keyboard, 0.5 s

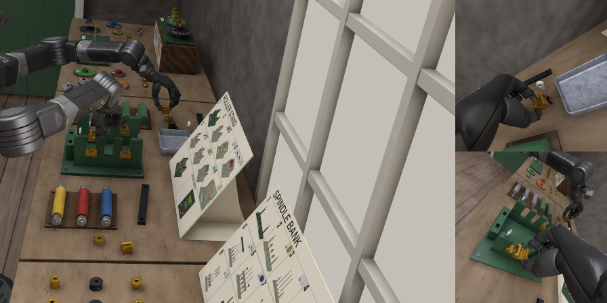R -251 775 1551, -4 100 5, -4 -5 100, 26, tips 20 36 125, 23 70 128, 4 84 125, -12 84 122, -28 87 109. L -100 822 1933, 10 100 1, -94 10 -33, 27, tips 20 -33 125, 22 -67 128, 4 -84 125, -12 -84 122, -28 -86 109. Base. Camera 918, 7 45 89, 99 -15 0

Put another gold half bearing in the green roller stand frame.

R> d36 r3 w33 i4 q4 j1 x15 L> a30 r16 s34 e21 l2 x15
